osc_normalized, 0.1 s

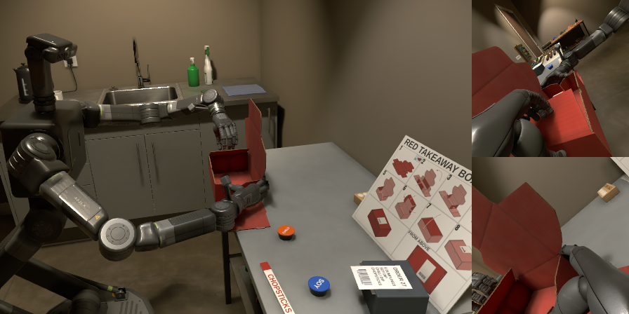R 646 -90 922, -5 100 -5, 100 5 1, 96, tips 28 -25 115, 21 117 117, 4 118 118, -12 119 114, -29 119 91. L 599 126 965, 3 -34 -94, -23 91 -34, 62, tips 15 -7 124, 21 -84 125, 4 -86 125, -12 -87 122, -27 -89 109. Base. Camera 475 -1257 1530, 11 91 -40, 99 -14 -3

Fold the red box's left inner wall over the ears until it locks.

[0.000, 0.000, 0.000, 0.000, 0.000, 0.000, -1.00, 0.000, 0.000, 0.000, 0.000, 0.000, 0.000, 0.000, 0.000, 0.000, 0.000, 0.000, 0.000, 0.000, 0.000, 0.000, 0.008, -0.033, -0.045, -0.082, -0.044, -0.024, -0.32, 0.000, 0.000, 0.000, 0.000, 0.000, 0.000, 0.000, 0.000, 0.000, 0.000, 0.000, 0.000, 0.000, 0.000, 0.000, 0.000, 0.000, 0.000]
